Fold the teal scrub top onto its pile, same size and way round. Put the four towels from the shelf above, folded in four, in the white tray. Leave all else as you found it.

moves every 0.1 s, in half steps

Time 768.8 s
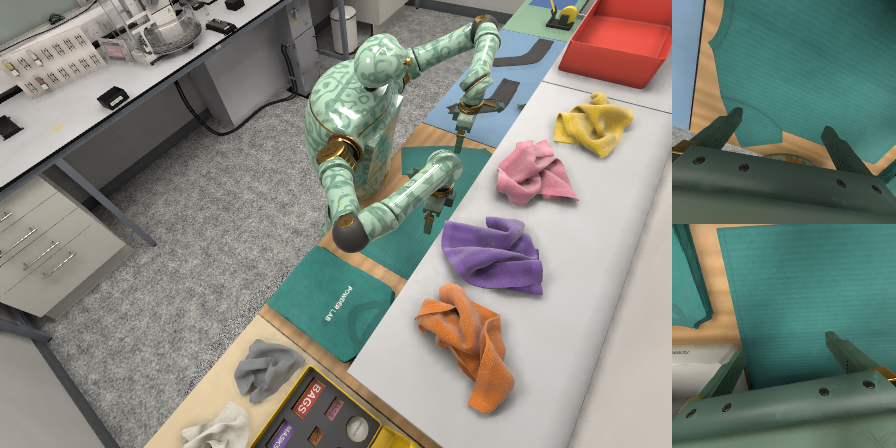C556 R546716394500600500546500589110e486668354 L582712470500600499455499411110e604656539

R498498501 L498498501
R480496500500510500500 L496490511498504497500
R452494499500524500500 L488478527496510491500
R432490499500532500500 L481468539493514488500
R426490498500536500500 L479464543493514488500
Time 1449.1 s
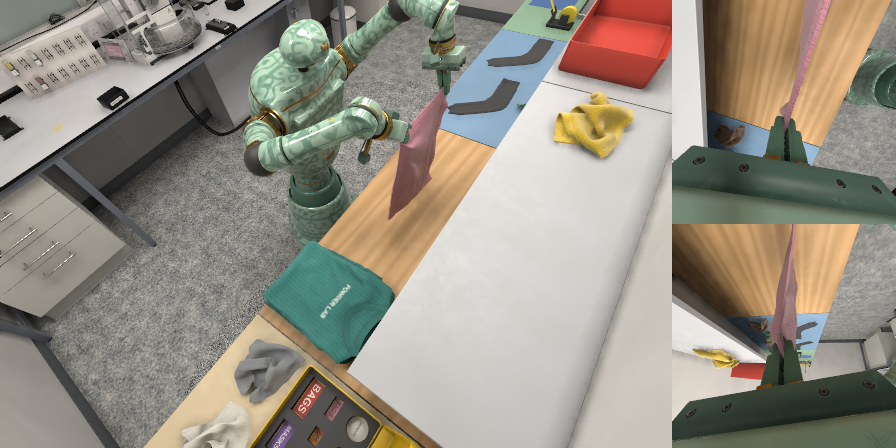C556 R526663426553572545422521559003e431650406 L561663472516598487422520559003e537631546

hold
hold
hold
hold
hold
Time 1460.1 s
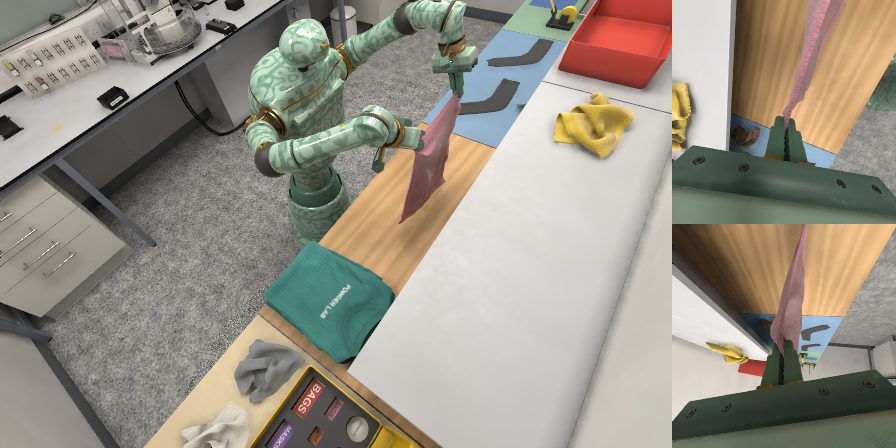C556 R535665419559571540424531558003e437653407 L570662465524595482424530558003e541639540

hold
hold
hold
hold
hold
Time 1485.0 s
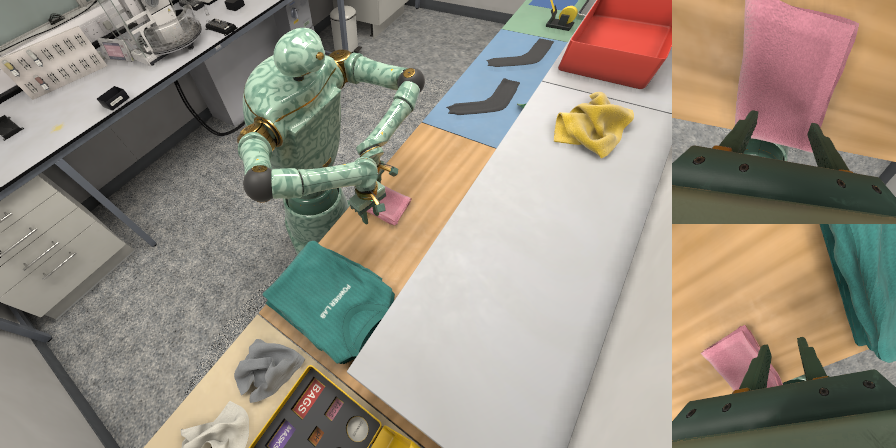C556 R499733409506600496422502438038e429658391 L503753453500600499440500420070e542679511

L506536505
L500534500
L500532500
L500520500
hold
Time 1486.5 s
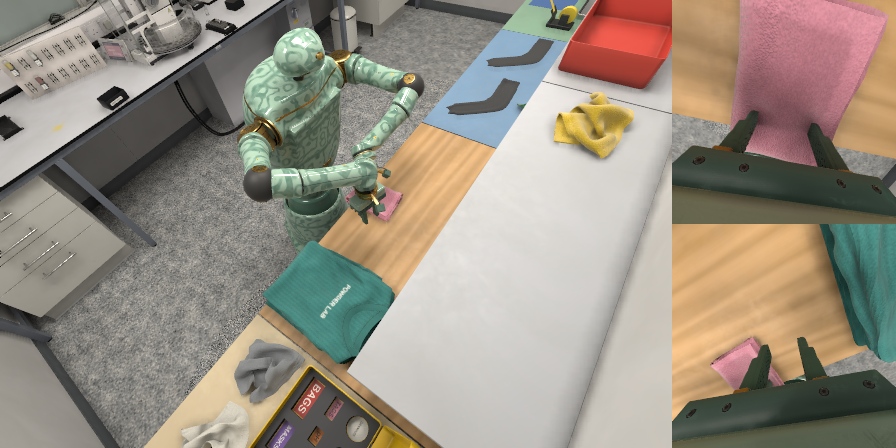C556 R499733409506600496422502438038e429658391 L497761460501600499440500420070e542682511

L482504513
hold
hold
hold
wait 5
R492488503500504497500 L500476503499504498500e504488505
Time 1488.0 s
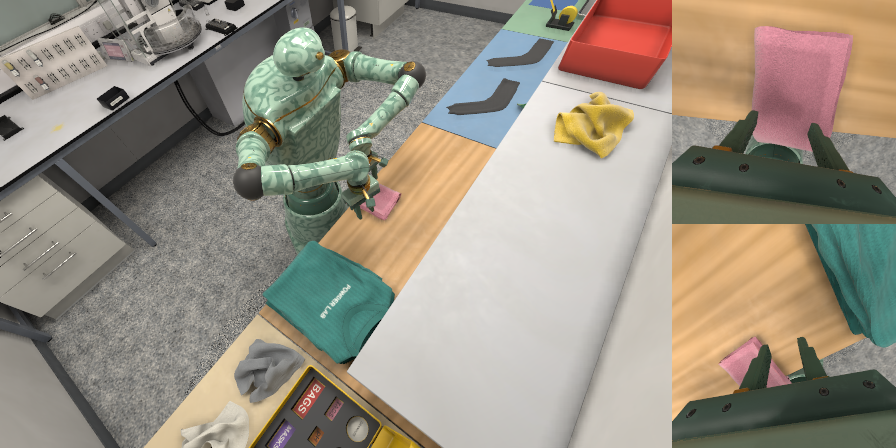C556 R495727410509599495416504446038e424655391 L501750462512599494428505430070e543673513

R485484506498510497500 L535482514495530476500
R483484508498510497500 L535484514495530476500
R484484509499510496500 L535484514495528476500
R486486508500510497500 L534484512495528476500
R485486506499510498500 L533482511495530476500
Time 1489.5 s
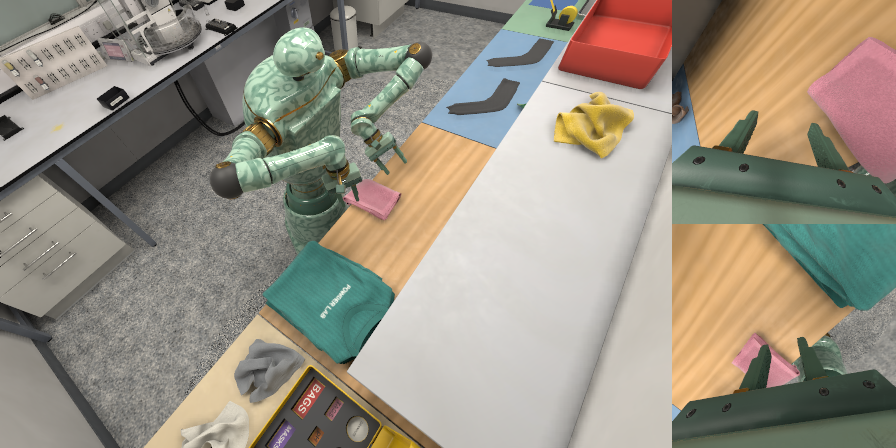C556 R483717415516598489406512469038e410652391 L529741472558572462420560494070e549665527

R486488505499508498500 L536500515506518468500
R485490504499510498500 L535498514506520468500
R484490505500510497500 L535498514506520468500
R485490506499508496500 L535498514506518468500e508516511
R485488506499508496500 L535500514506518468500e520538527
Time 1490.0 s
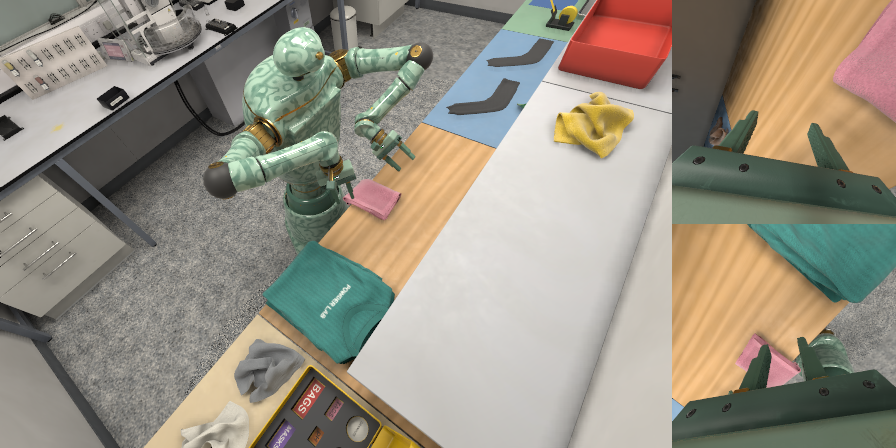C556 R479714417518597487404515477038e406652391 L539741475569556455442581510070e551667529

R486490505500508497500 L536500515506520468500e526556545
R485490504500508497500 L535500514504520469500e527556552
R484488505499508498500 L535498514503520468500e521552554
R484490505499508498500 L532498513504518469500e517540552
R492494503500506497500 L520498510503510480500e509524533
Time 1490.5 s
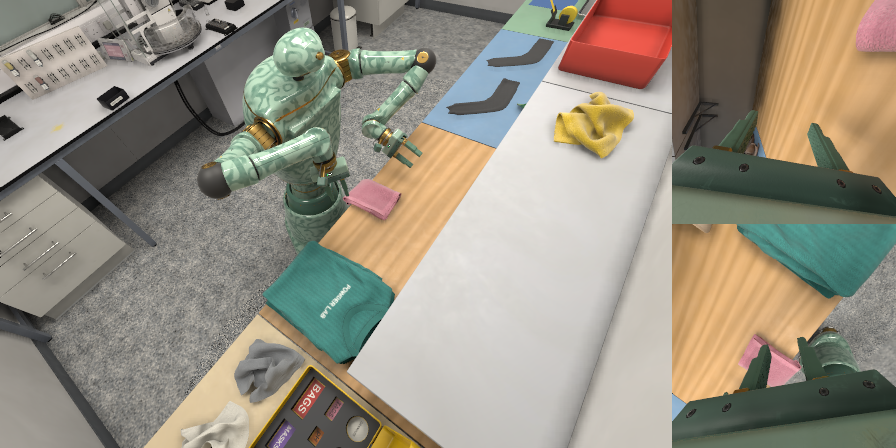C556 R476711418519597485403517484038e402652391 L548741479574538445469592522070e557679542

Le503510510
hold
R498498501 L499498498500500500500
hold
hold
hold
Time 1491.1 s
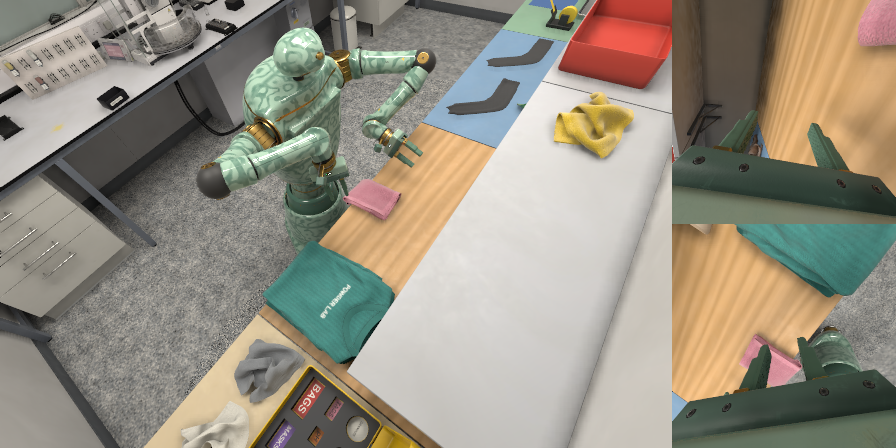C556 R476711418520597486403518485038e401652391 L548741479574537444470593522070e557680543

B499499500
B494495500
B488490500
R494498499500500500500 B481485500
B475480500
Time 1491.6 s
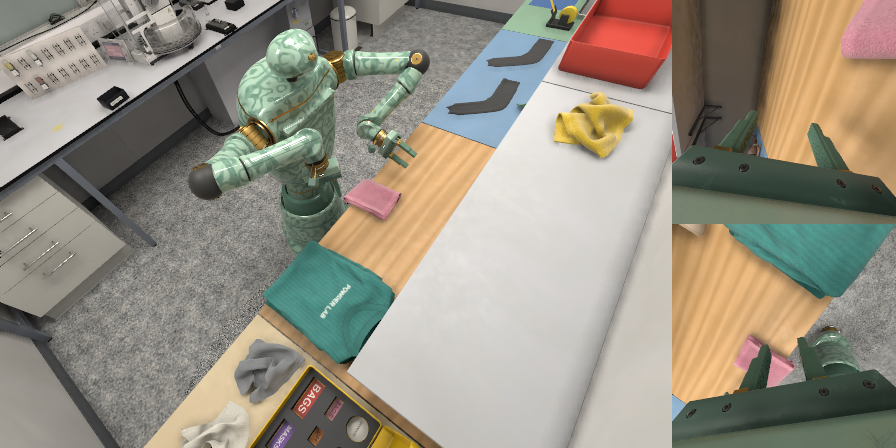C556 R470711417520597486403517485038e396652391 L543741478574538444470593522070e551680543

B469475501
B465471501
B462468500
R498500501 B459467500
B457466501
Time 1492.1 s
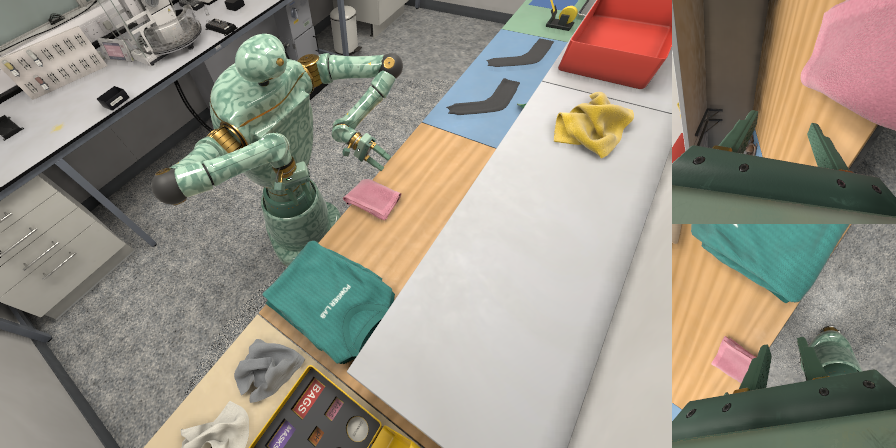C556 R443712416520597486403517485038e372652390 L515741477574538444470593522070e527680542

B457465501
B458465500
B459466500
B462468501
B465472501
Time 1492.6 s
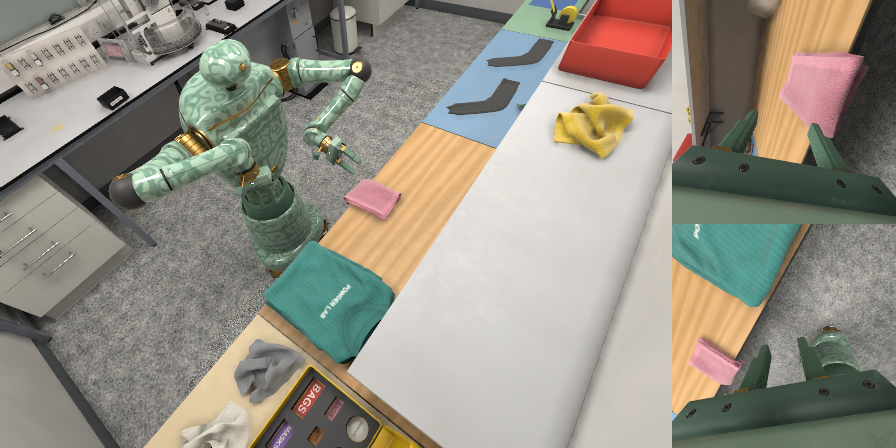C556 R417711415520597486403517484038e344652388 L490741476574537445470593522070e499680541

B470476500
B475480500
B481484500
B488490500
B494495500
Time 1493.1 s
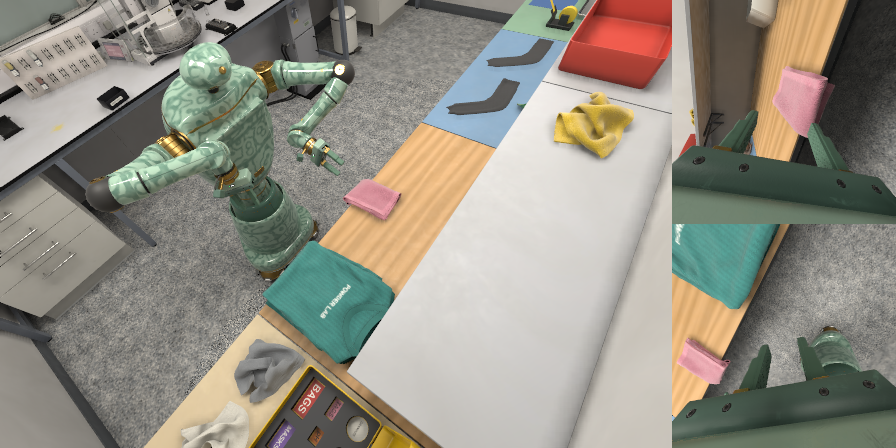C556 R402711415520597486403518484038e328652388 L474740476574537445470593522070e483680541

hold
hold
hold
hold
L503528498496500495518e502544506
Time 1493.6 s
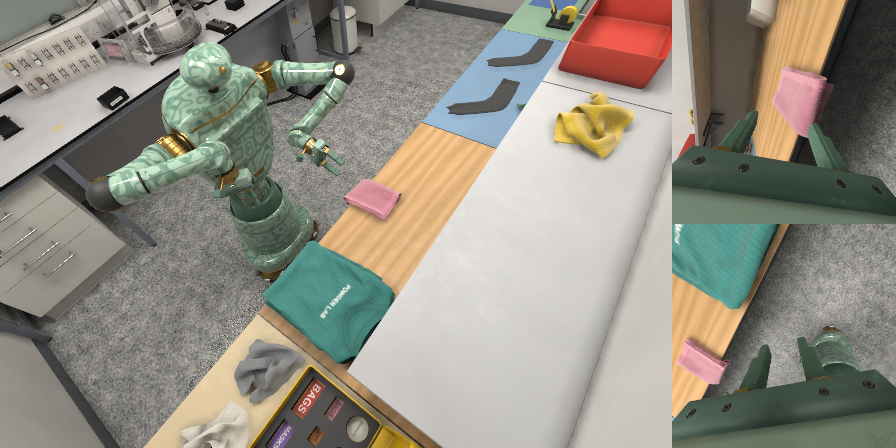C556 R402711415520597486403517484038e328652388 L474741476574537444470593522070e483680541

L508558494494500492500e501586512
L511574494493500490500e498600517
L512570496493502490500e492590519
L514560492493502490500e488572514
L519550488493500490500e488556507
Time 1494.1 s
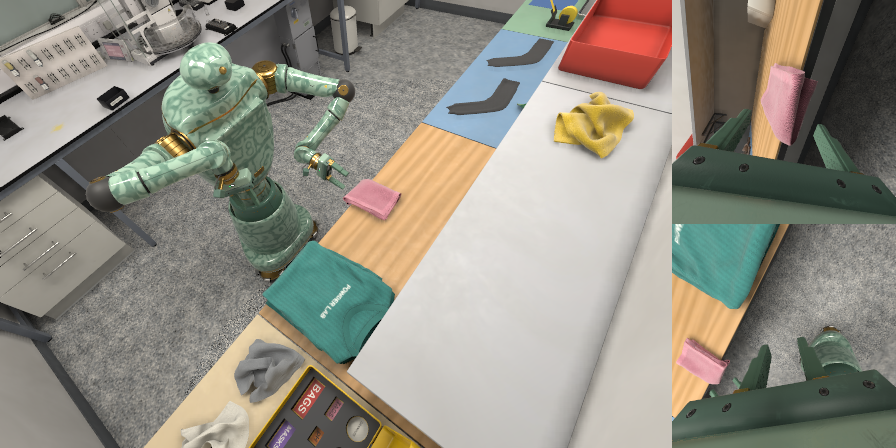C556 R402711415520597486403517484038e328652388 L478758473577527442478596516088e481702544

L524538482493500490500e488542501
L529530478493500490500e491534502
L530518477495500494500e492522503
L532508476496500495500e496512505
L532504476e498508504
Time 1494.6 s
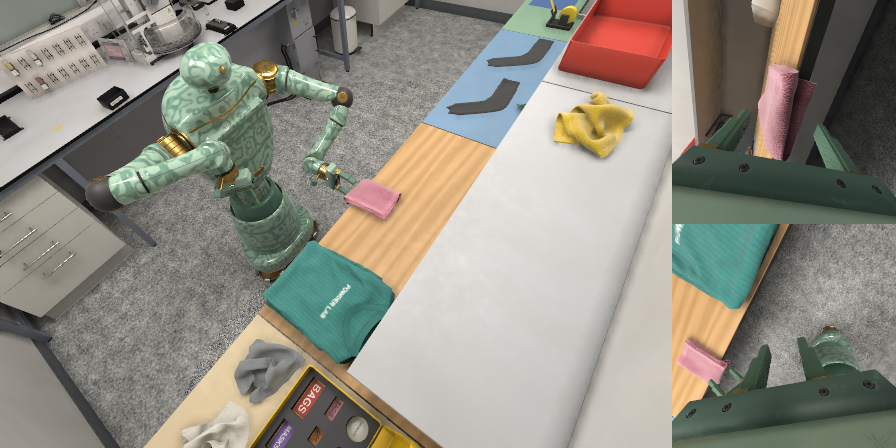C556 R402711415520597486403517484038e328652388 L486764467579518441485598511088e479710544

L530502477498502497500e498508504
L520500487e500506503
L506500498
L498498501500500500500
hold
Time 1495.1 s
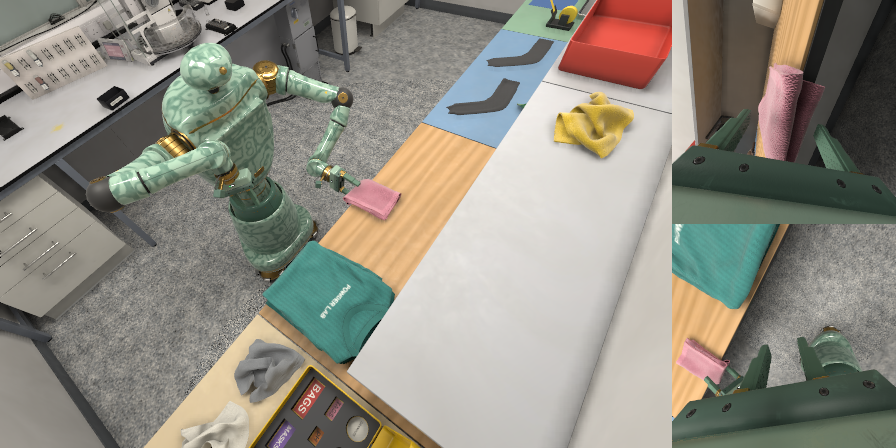C556 R402711415520597486403517484038e328652388 L490764465579517441486599510088e479711545

L497498500500500500460
L497494502499500498460
L495488504498500497469
L495486504498500497500
L495486504498500497500
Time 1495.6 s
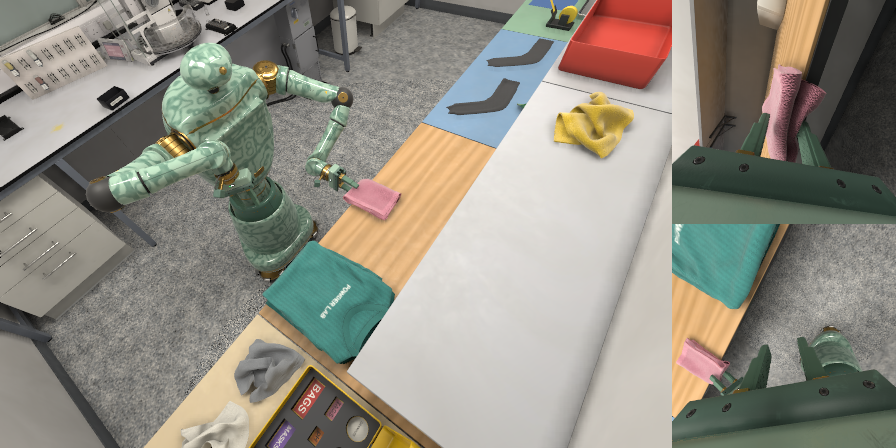C556 R402711415520597486403517484038e328652388 L489762465579515441488599509040e479712546

L497490502
L498496501499500498500
hold
hold
hold
L496492505
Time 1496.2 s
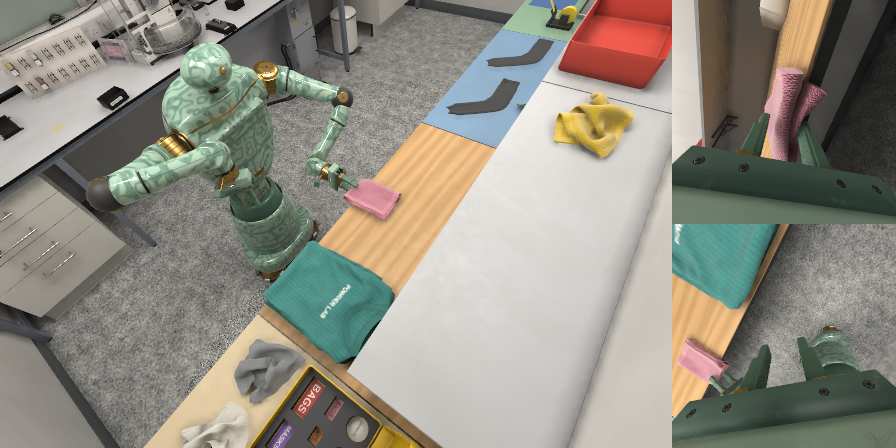C556 R402711415520597486403517484038e328652388 L488761465579514440489599508040e479712546

L493486508
L498488501
L505496494
L512500489
L513502490
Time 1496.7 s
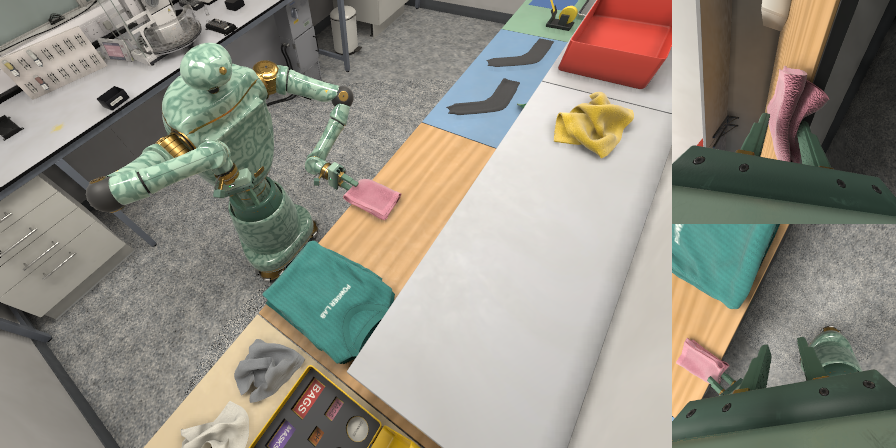C556 R402711415520597486403517484038e328652388 L489760465579514440489599508040e479711546

L509502496
hold
L500498500
hold
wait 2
L498506501502500503460
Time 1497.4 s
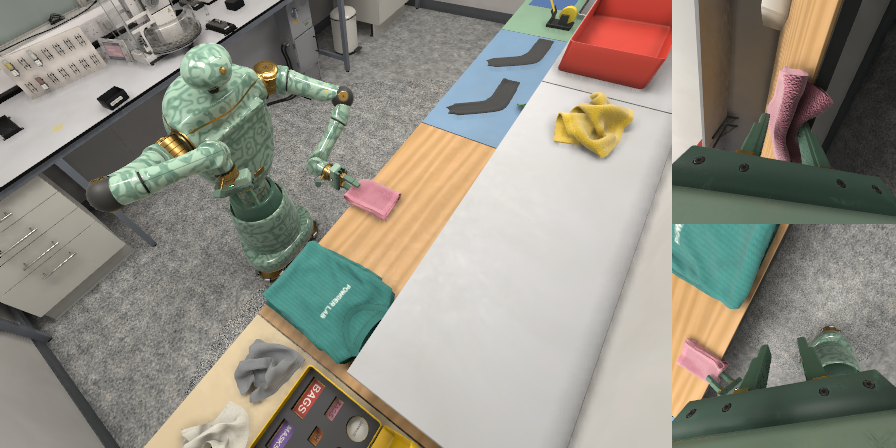C556 R402711415520597486403517484038e328652388 L490760464579514440489599508040e479711546

L497512502505500506500e501494494
L495514504506500508500e501494494
L495514504505500506500e500496497
L497508502504500505500
L498502501
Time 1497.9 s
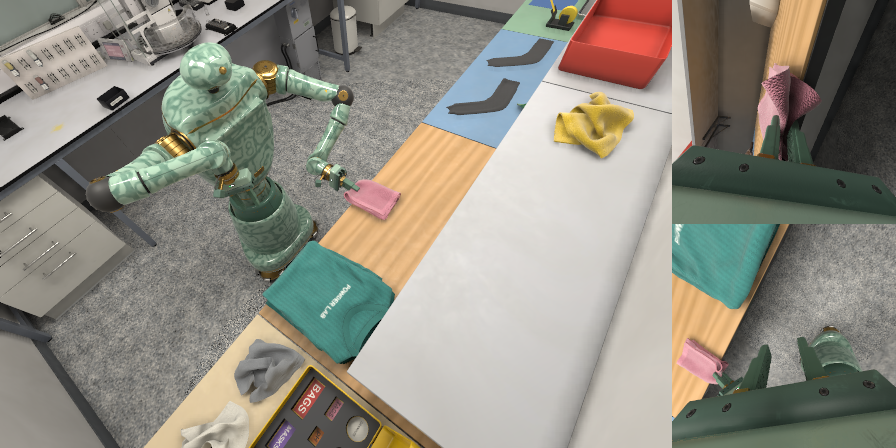C556 R402711415520597486403517484038e328652388 L490763465578521441484598512011e479710545

hold
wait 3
L495484504504500505500
L494468505507500510500
L497460502510500513500
L502460499510500513500
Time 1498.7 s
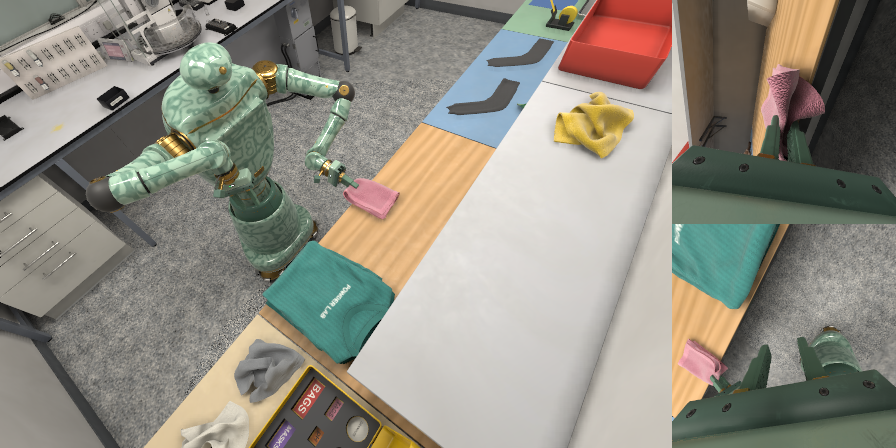C556 R402711415520597486403517484038e328652388 L489759465577526442479597515011e481705547

L506458495508500511500e511454504
L508460494508500511500e510452503
L508460494508500511500e508454504
L508462494508500511500e506458508
L505476496506500508500e502472503
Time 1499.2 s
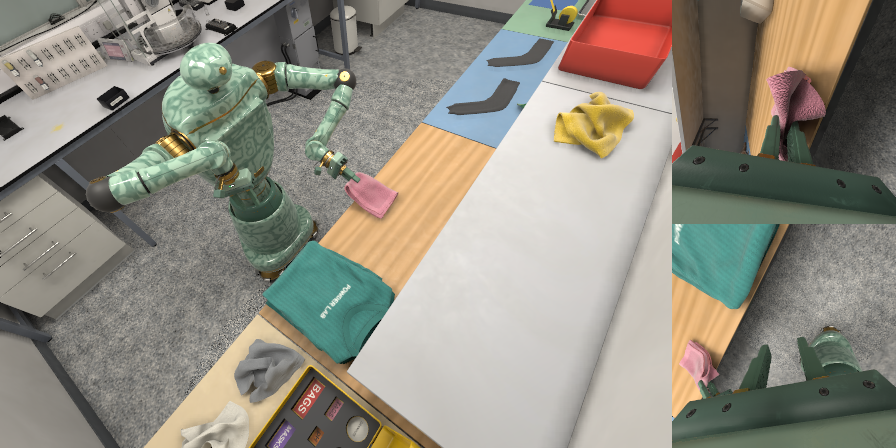C556 R402711415520597486403517484038e328652388 L491748464573539444469592523011e483693549

hold
hold
hold
hold
hold
L500474497506500508500
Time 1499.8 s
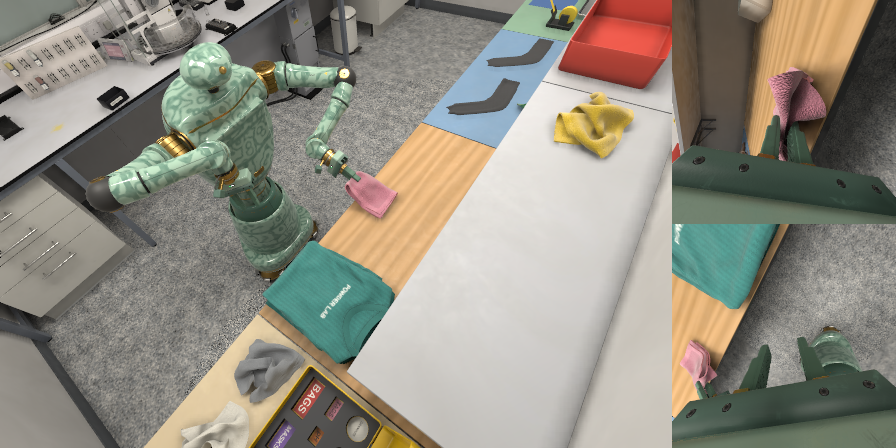C556 R402711415520597486403517484038e328652388 L491747464573541445467591525011e484692549

L501448494511500514500
L500436493512500516500
L500438493514500515500e498438501
L501438492514498515500e497436500
L500438493512498516500e495438504
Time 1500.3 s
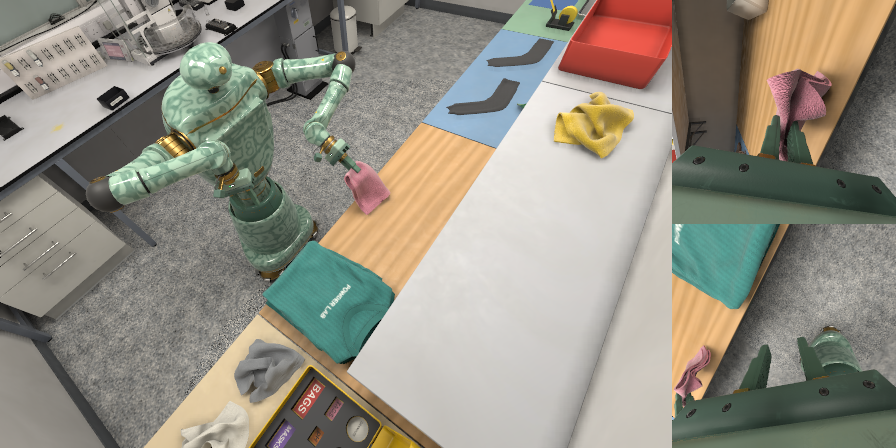C556 R402712415520597486403517484038e328652388 L491730461566556451455583534011e484677550

L492440496511500514500e492444503
L482442503510500513500e492450506
L470446507507500510500e490454500
L463448510506500508500
L460448513506500508500
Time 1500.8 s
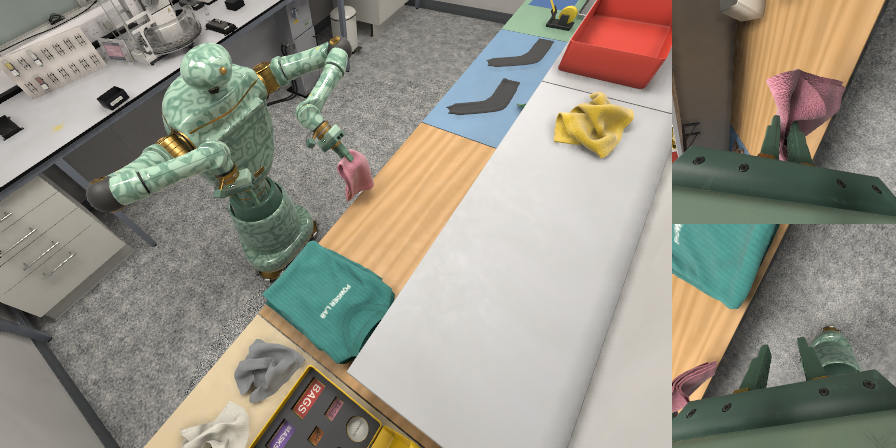C556 R402712415520597486403517484038e328652388 L485717462561565454449576539011e481664551

L460448513506500508500
L460448513506500508500
L458448511506498508500
L458448511506498508500
L460448513506500508500
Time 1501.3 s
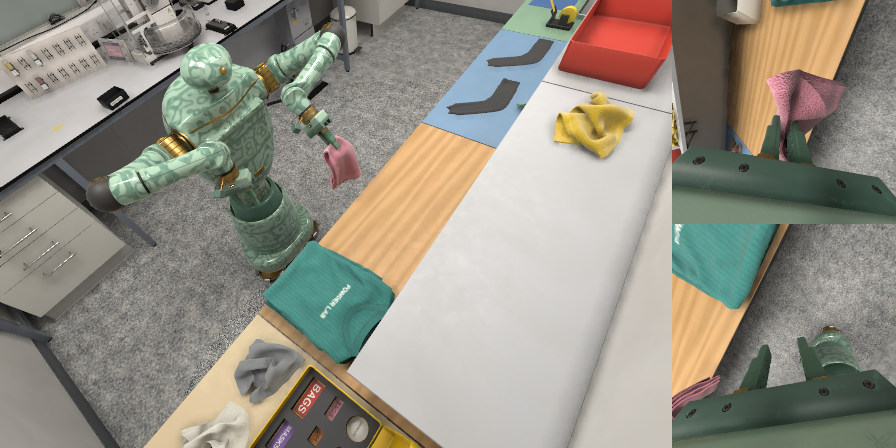C556 R402711415520597486403517484038e328652388 L474703466557571458443571542011e477652552

L460448513506500508500
L461452511506500508500
L475470506
hold
hold
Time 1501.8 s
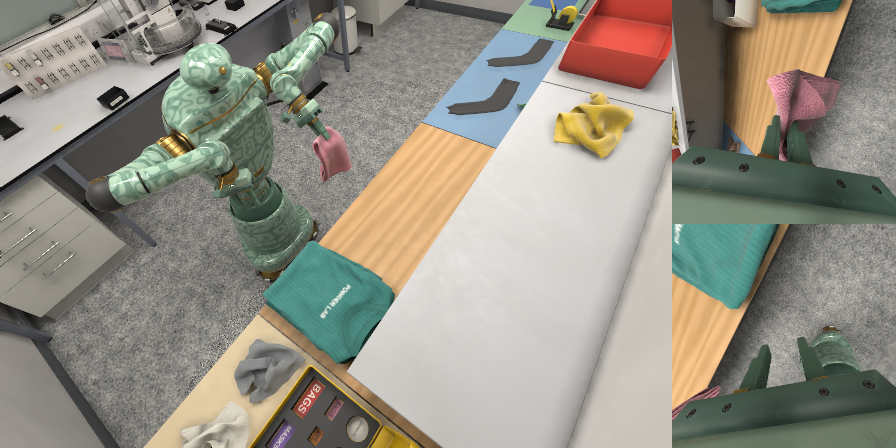C556 R402711415520597486403517484038e328652388 L467694468553574460441567545010e473644552

L501500502
hold
hold
hold
hold
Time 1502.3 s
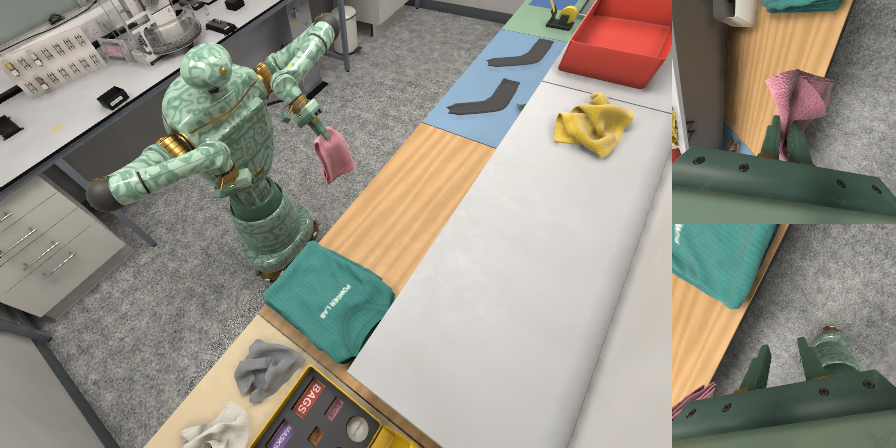C556 R402711415520597486403517484038e328652388 L467694468553574460441567545010e473644552

hold
hold
hold
hold
hold
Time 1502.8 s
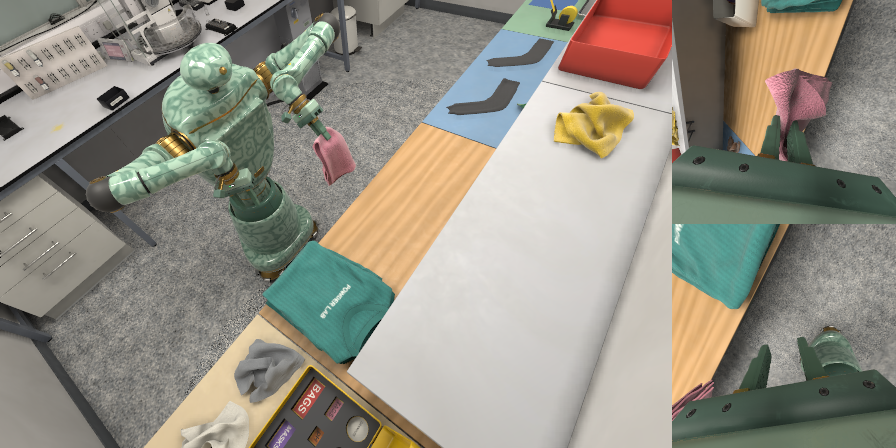C556 R402711415520597486403517484038e328652388 L467694468553574460441567545010e473644552

hold
hold
hold
hold
hold
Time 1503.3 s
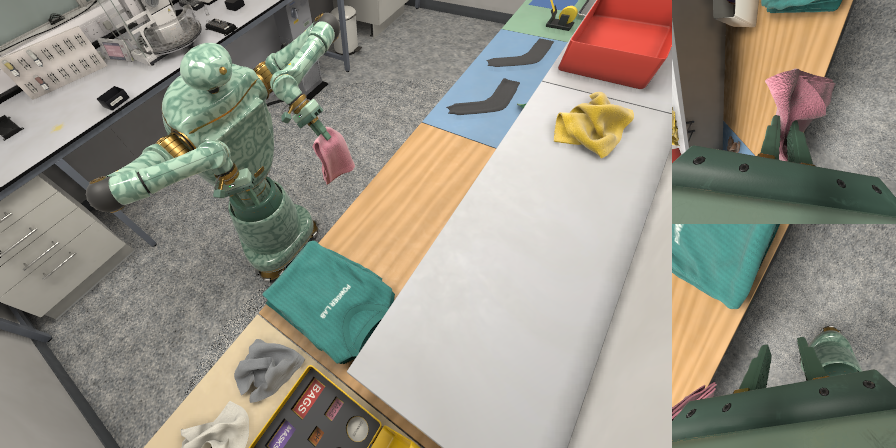C556 R402711415520597486403517484038e328652388 L467694468553574460441567545010e473644552

hold
hold
hold
hold
hold
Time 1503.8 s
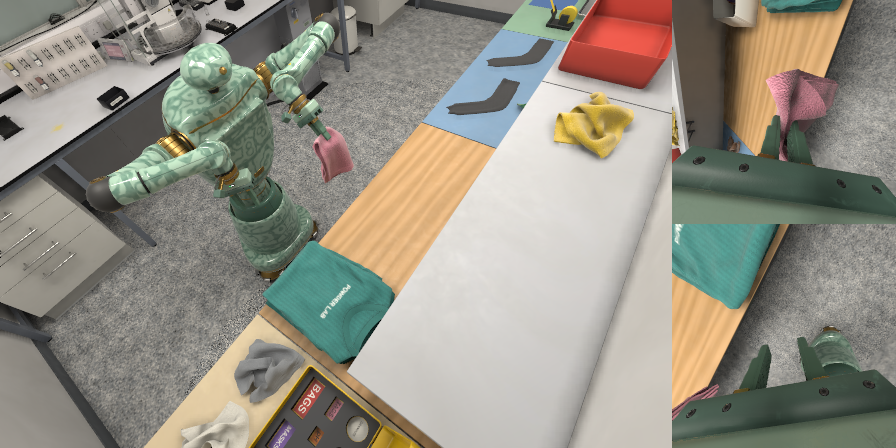C556 R402711415520597486403517484038e328652388 L467694468553574460441567545010e473644552

hold
hold
hold
hold
hold
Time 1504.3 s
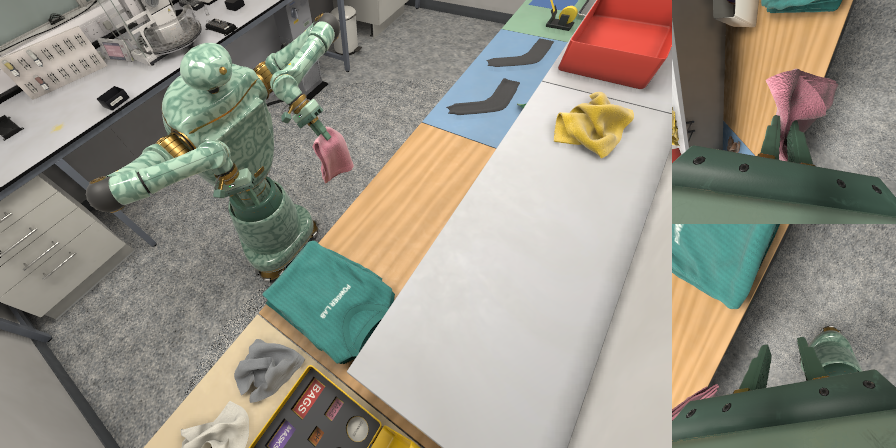C556 R402711415520597486403517484038e328652388 L467694468553574460441567545010e473644552

hold
hold
hold
hold
hold
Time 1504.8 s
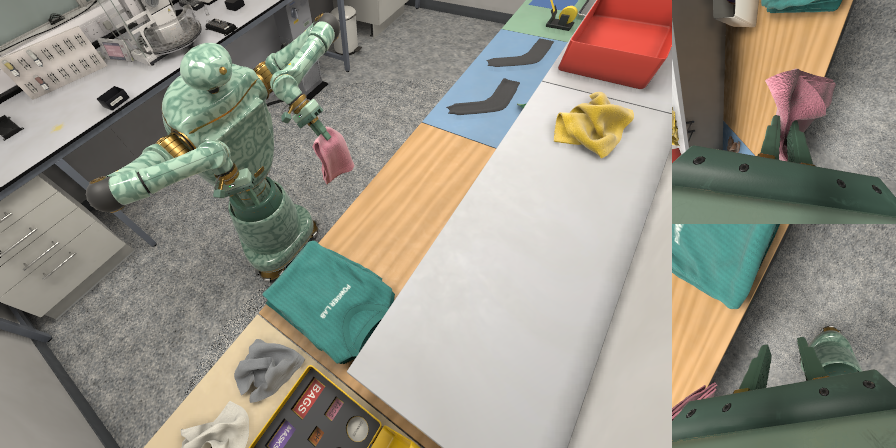C556 R402711415520597486403517484038e328652388 L467694468553574460441567545010e473644552

hold
hold
hold
hold
hold
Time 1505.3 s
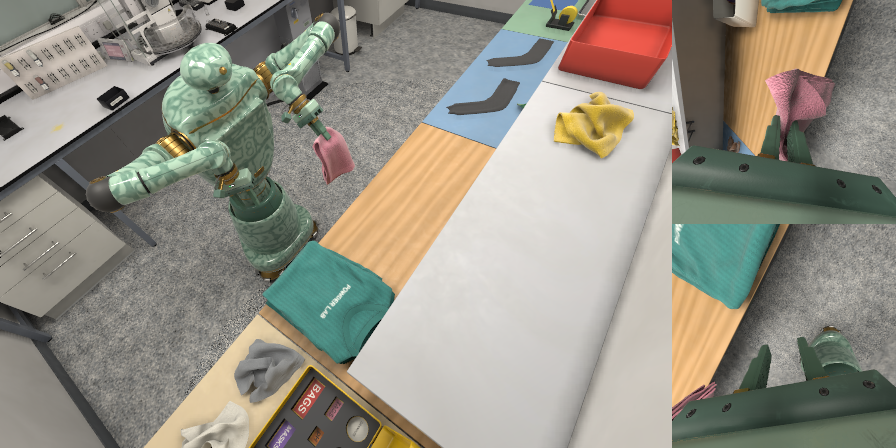C556 R402711415520597486403517484038e328652388 L467694468553574460441567545010e473644552

hold
hold
B502498500
B505496500
B507494500
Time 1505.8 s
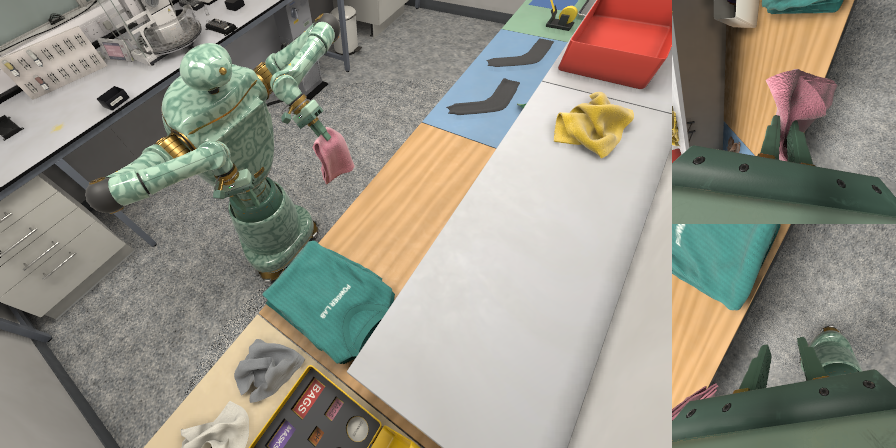C556 R402711413520597486403517484038e328652387 L467694466554574460441567545010e473644551

B509492500
B511491500
B513489500
B514487500
B516485500
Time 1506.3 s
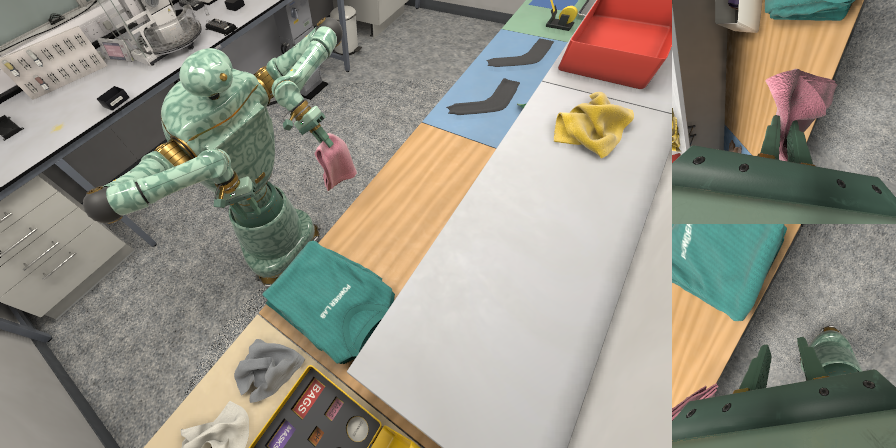C556 R404711405520597486403517484038e330652379 L469694458553574460441567545010e475644544

B518484500
B520483500
B521482500
B523480500
B524479500
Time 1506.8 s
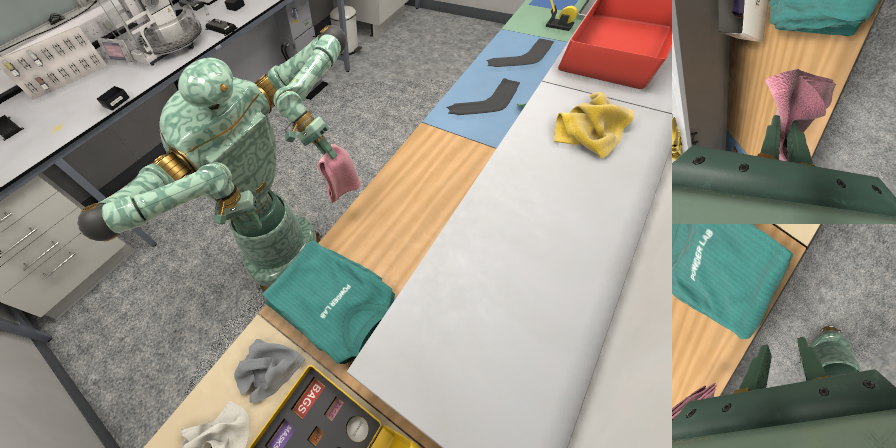C556 R407711390520597486403517484038e333652365 L472694444553574460441567545010e478644530

B525478500
B526478500
B527477500
B527476500
B528475500
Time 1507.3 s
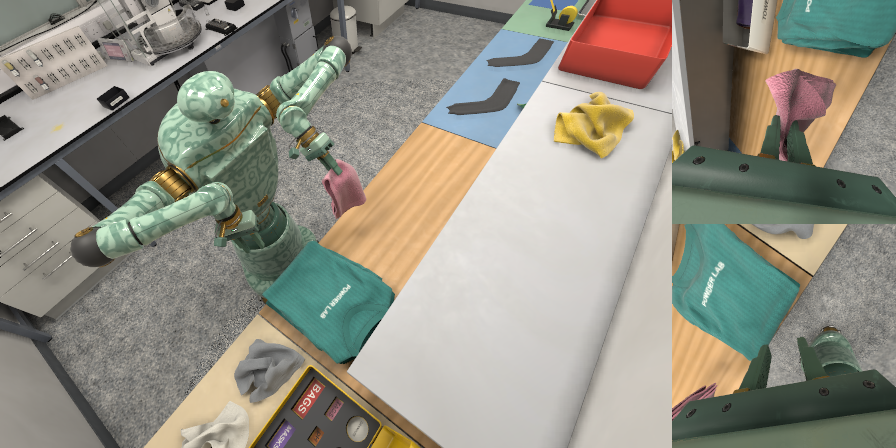C556 R411711374520597486403517484038e337652347 L476694427553574460441567545010e482644512

B528475500
B528475500
B528475500
B529475500
B528476500
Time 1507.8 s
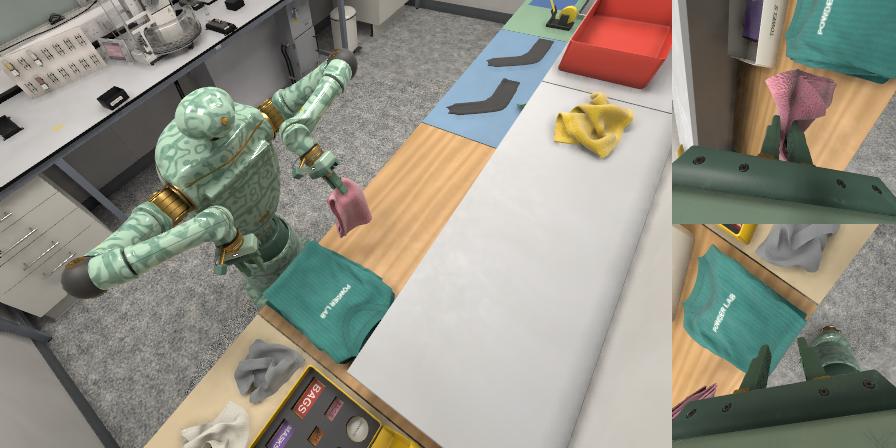C556 R415711352520597486403517484038e341652327 L480694406554574460441567545010e486644492

B528476500
B527477500
B526477500
B525478500
B524479500
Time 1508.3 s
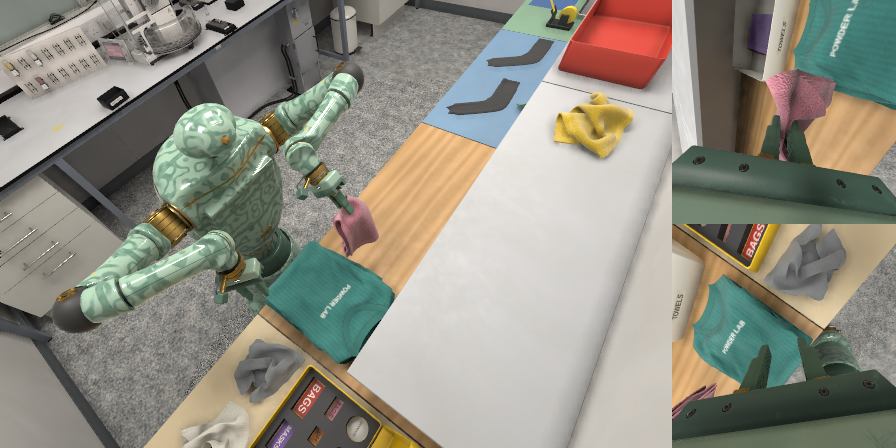C556 R419711334520597486403517484038e345652309 L484694387554574460441567545010e490644474

B523480500
B521481500
B520483500
B518485500
B516486500
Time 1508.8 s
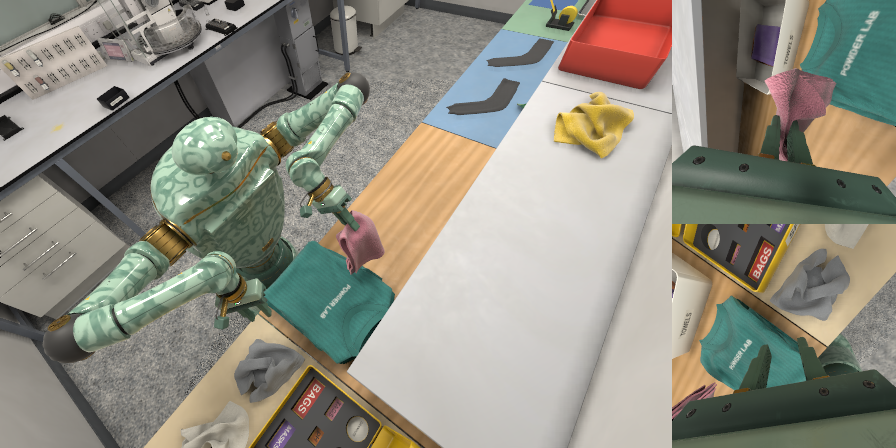C556 R422711321520597486403517484038e348652295 L488694374553574460441567545010e493644460

B515487500
B513488500
B511490500
B509492500
B507495500
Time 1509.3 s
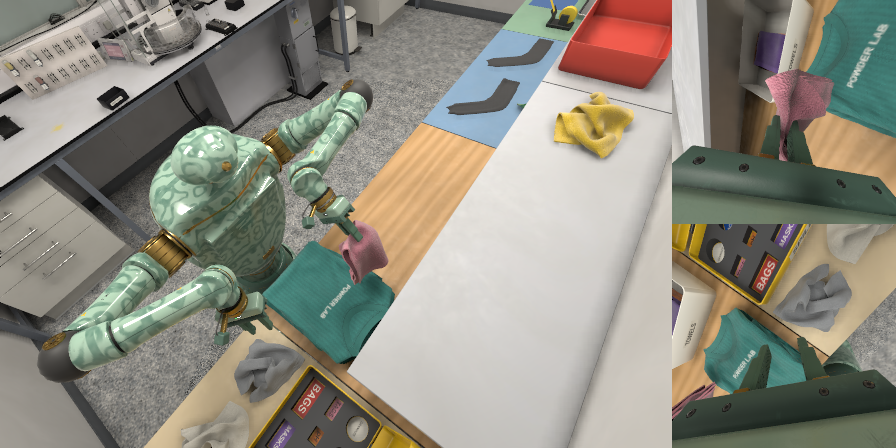C556 R424711313520597486403517484038e350652286 L489694366553574460441567545010e495644451

B504496500
B502498500
hold
B501499500
B502499500
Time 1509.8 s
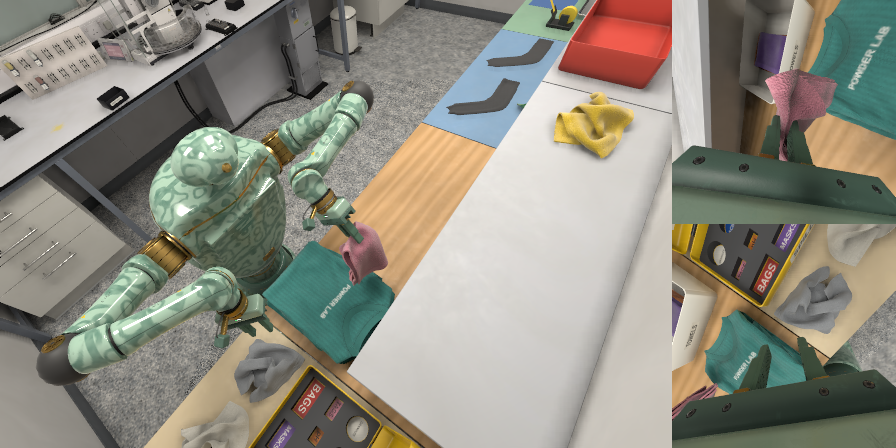C556 R424711312520597486403517484038e350652285 L489694365553574460441567545010e495644449

B502498500
B503497499
B504496500
B505496500
B505496500
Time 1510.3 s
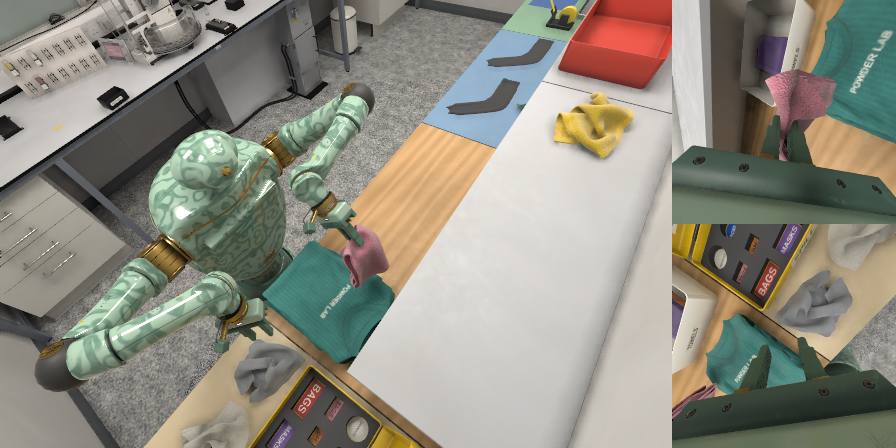C556 R425711309520597486403517484038e351652282 L490694362553574460441567545010e496644447

B506495500
B506494500
B507494500
B507494500
B508494500
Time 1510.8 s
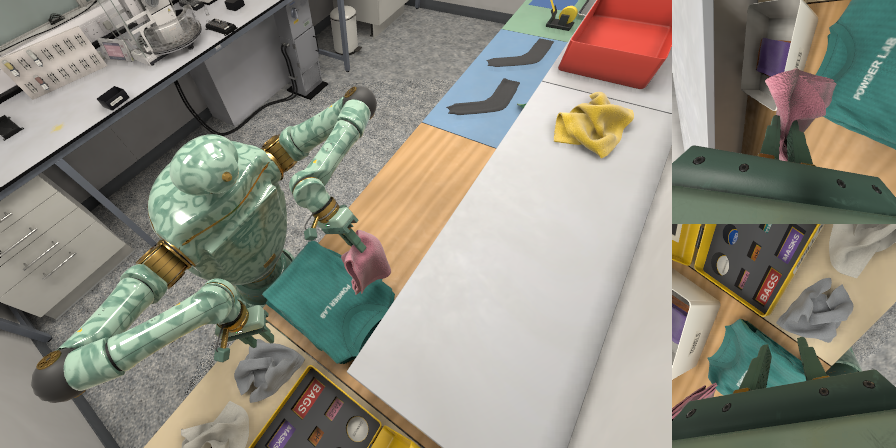C556 R425711305520597486403517484038e352652278 L491694358553574460441567545010e497644442

B508493500
B508493500
B508493500
B508493500
B508492500
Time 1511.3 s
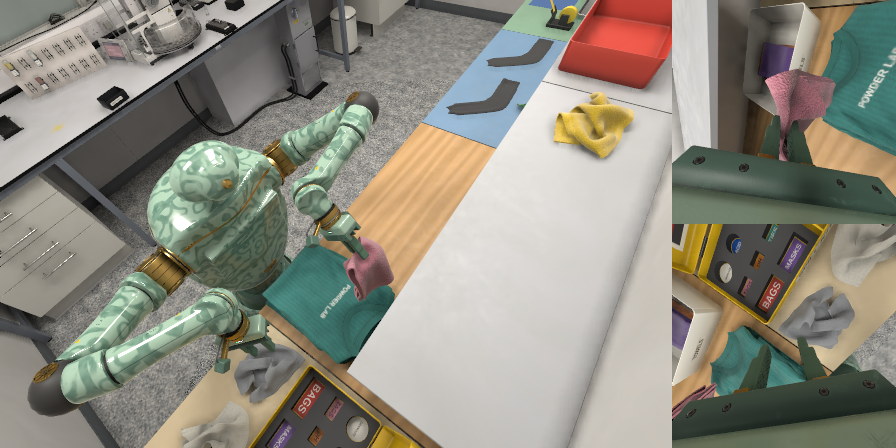C556 R427711299520597486403517484038e353652272 L492694352553574460441567545010e498644437

B508492500
B508493500
B508494500
B508494500
B507494500
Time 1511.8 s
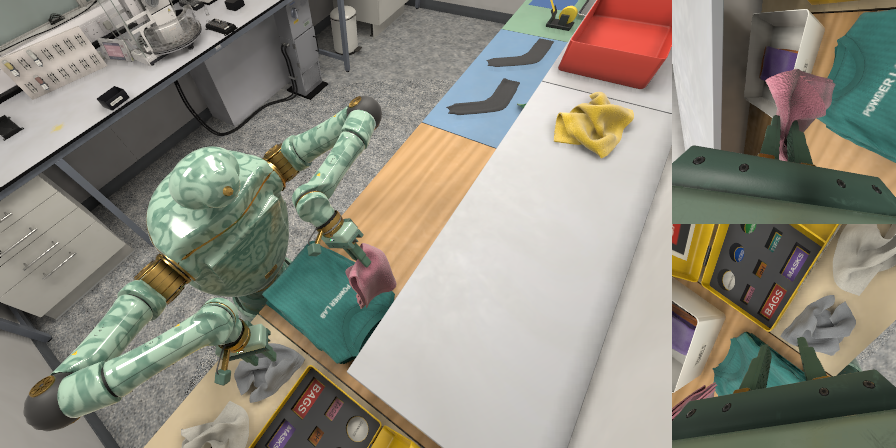C556 R428711294520597486403517484038e354652267 L493694347553574460441567545010e499644432

B506494500
B506495500
B505495500
B505496500
B504497500
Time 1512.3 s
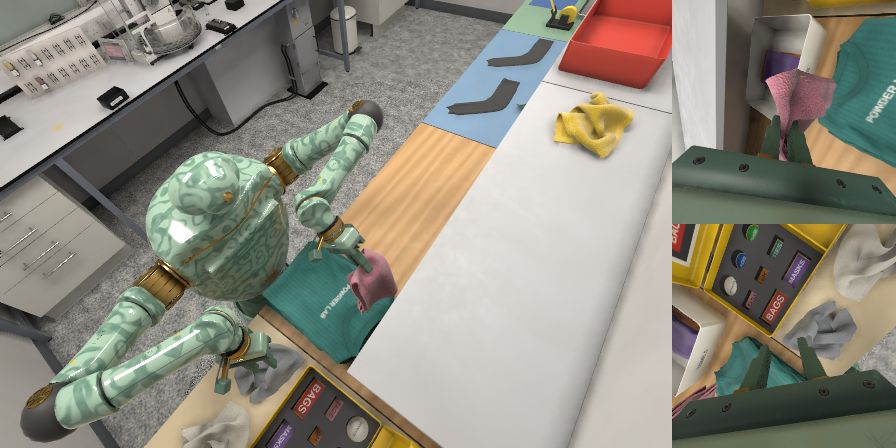C556 R429711289520597486403517484038e355652263 L494694343553574460441567545010e500644428

B503497500
B502498500
hold
B501499500
hold
